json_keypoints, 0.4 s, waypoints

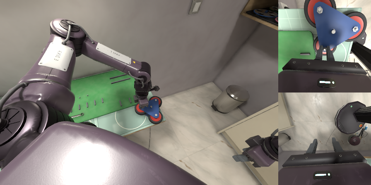R 371 -289 974, 0 1 -100, -82 57 0, 50. L 421 196 856, 0 0 -100, -71 -70 0, 12. Base. Head 30 54. Camera 119 37 1474, 51 29 -81, 50 -87 0
{"right": {"points": [371.2, -290.4, 1094.3, 400.0, -309.6, 974.2, 342.4, -269.4, 974.4]}, "left": {"points": [421.3, 195.6, 976.0, 410.0, 184.8, 855.9, 432.9, 207.2, 856.0]}, "base": [0.0, 0.0, 0.000], "head": [0.525, 0.943]}

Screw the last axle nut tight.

{"right": {"points": [371.0, -291.0, 1093.7, 399.7, -310.1, 973.5, 342.2, -270.0, 973.9]}, "left": {"points": [421.4, 194.9, 976.4, 411.6, 196.7, 856.4, 431.4, 193.7, 856.4]}, "base": [0.0, -0.1, 0.000], "head": [0.523, 0.942]}
